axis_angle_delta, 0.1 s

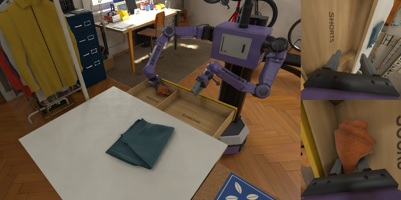R 451 -407 702, -36 23 -91, 93 0 -37, 36. L 509 -63 850, 81 -14 -57, 57 0 82, 60. Base. Camera 1431 419 1567, -57 -55 -60, -66 75 -5

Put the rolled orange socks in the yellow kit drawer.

right position: 0.2 -0.1 0.0; rotation: -0.35 0.94 0.00 1.1; gripper: 4.7
left position: 0.1 -0.1 -0.1; rotation: 0.42 0.91 -0.03 0.1
base: 0.0 0.0 0.0
